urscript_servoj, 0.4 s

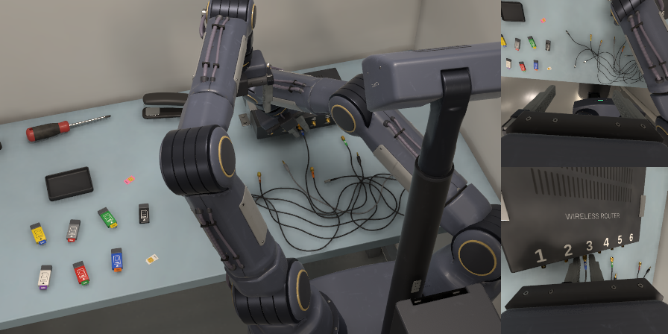R joints -36 79 -21 49 -26 74 37, 602 -13 34, 11 -48 -87, 1 -88 48, 16. L joints -23 7 -1 87 -18 93 22, 392 184 347, 0 0 -100, 0 -100 0, 110. Torso joints 535. Camera -686 410 1446, 64 -15 -75, -24 -97 -1
servoj([-0.6367, 1.3740, -0.3734, 0.8487, -0.4463, 1.2972, 0.6405]) # right
rq_move(218) # right
servoj([-0.4037, 0.1295, -0.0233, 1.5271, -0.3218, 1.6166, 0.3876]) # left
rq_move(0) # left
set_torso([0.535])

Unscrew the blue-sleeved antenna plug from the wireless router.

servoj([-0.5270, 1.2038, -0.2609, 1.0280, -0.3439, 1.0721, 0.5676]) # right
rq_move(203) # right
servoj([-0.4027, 0.1329, -0.0239, 1.5240, -0.3216, 1.6164, 0.3862]) # left
